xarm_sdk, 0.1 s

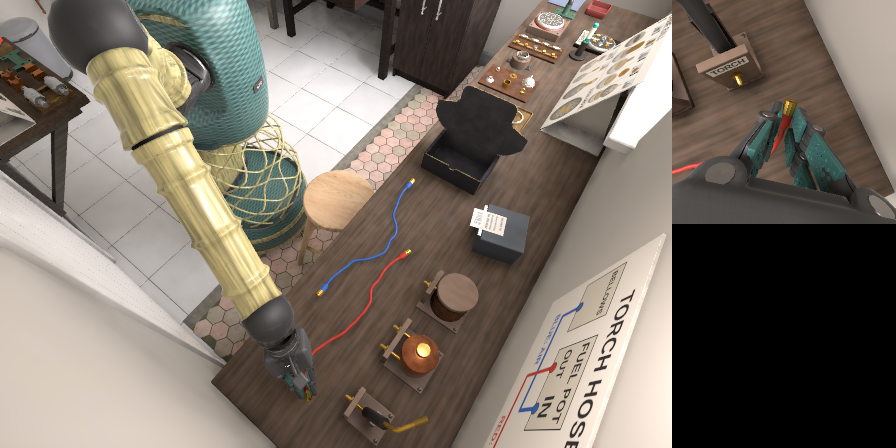R 698 -755 78, 32 -24 -92, -81 -57 -13, 15. Base. Camera 805 -814 889, -20 47 -86, 93 37 -2
arm.set_servo_cartesian([698.3, -755.4, 77.7, -171.8, -21.9, -58.0])
arm.set_gripper_position(113)
base.move(0.0, 0.0, 0.0)

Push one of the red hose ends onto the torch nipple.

arm.set_servo_cartesian([697.2, -756.0, 83.0, -177.1, -23.4, -48.8])
arm.set_gripper_position(0)
base.move(0.1, 0.0, 0.0)
